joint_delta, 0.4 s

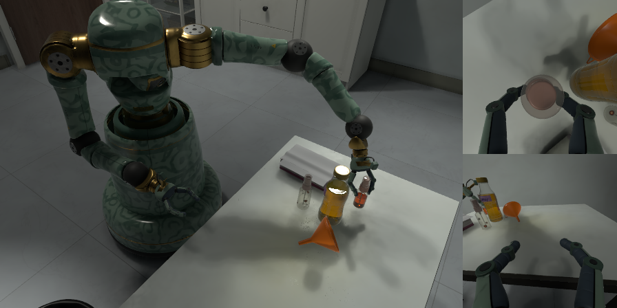R joints 21 7 -40 106 29 -21 66, 431 111 88, 64 76 -14, 76 -65 0, 46, tips 0 -29 97, 0 28 97. L joints 105 83 -122 59 140 -31 41, 435 566 66, 53 2 -85, 3 -100 0, 23, tips 0 17 96, 0 -18 97. Torso joints 15. Camera 1008 124 730, -76 12 -64, 16 99 0

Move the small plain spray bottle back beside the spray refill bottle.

R500500500500500500500501i500501500 L466484509481547509466485t500486495i500521491
